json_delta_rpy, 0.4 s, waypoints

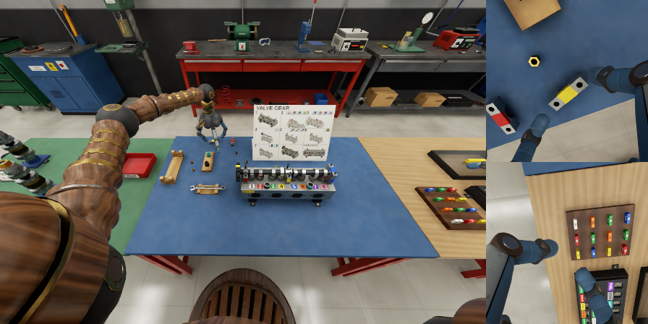R 501 -795 258, 0 0 -100, 74 -67 0, 39, tips 0 -29 179, 145 0 158, 0 29 178, -140 0 163. L 850 328 43, 0 0 -100, -49 87 0, 79, tips 0 49 179, 144 0 159, 0 -50 179, -146 0 157. Base. Head 10 48. Camera 114 12 695, 65 12 -75, 18 -98 0

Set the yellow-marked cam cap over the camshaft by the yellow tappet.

{"right": {"position": {"x": 0.0, "y": -0.2, "z": -0.2}, "thumb": {"thumb_x": 0.0, "thumb_y": 0.1, "thumb_z": 0.0}, "index": {"index_x": -0.2, "index_y": 0.0, "index_z": 0.2}, "middle": {"middle_x": 0.0, "middle_y": -0.4, "middle_z": -0.1}, "ring": {"ring_x": -5.6, "ring_y": 0.0, "ring_z": -5.6}}, "left": {"position": {"x": 1.0, "y": 0.6, "z": -17.2}, "rotation": {"roll": 0.0, "pitch": -0.1, "yaw": -0.2}, "thumb": {"thumb_x": 0.0, "thumb_y": -0.5, "thumb_z": 0.0}, "index": {"index_x": 2.6, "index_y": 0.0, "index_z": -2.5}, "middle": {"middle_x": 0.0, "middle_y": -0.1, "middle_z": -0.1}, "ring": {"ring_x": -0.1, "ring_y": 0.0, "ring_z": -0.1}}, "base": {"forward": -0.1, "left": 0.0, "turn_left": 0.0}}
